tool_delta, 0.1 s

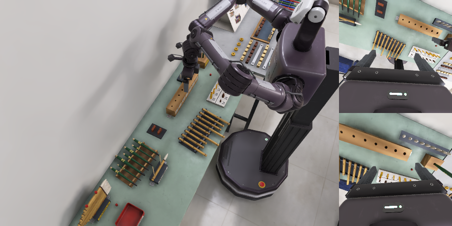R 108 1239 1147, 1 100 1, 8 -1 100, 110. L 69 1062 881, 0 100 0, 27 0 96, 110. Base. Camera 2220, -2 84 55, 100 3 0

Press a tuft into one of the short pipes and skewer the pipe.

R498506500501500500500 L499507499501500500500 B500500499
